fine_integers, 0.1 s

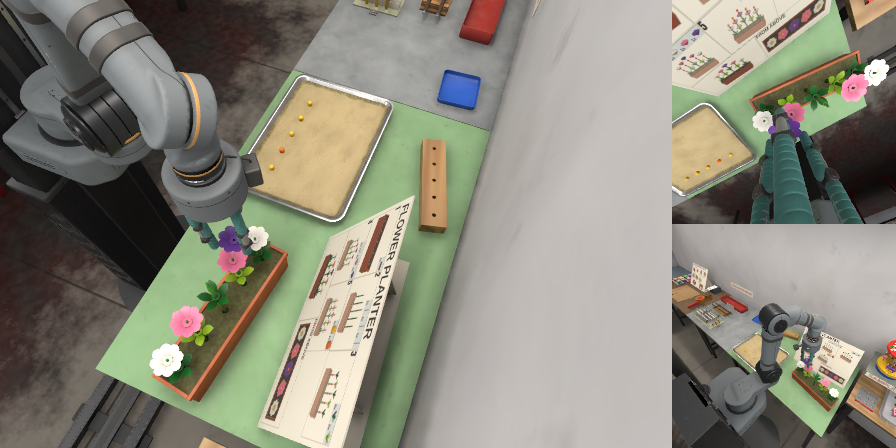R 453 -118 244, 0 1 -100, 20 -98 -1, 49. Base. Camera 715 -353 871, -15 45 -88, 93 37 3
45328,-11769,24381,-31160,-3214,-91,4907,0,0,0

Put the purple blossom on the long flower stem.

45824,-16910,25504,-31379,-1707,-46,4156,1,-17,0
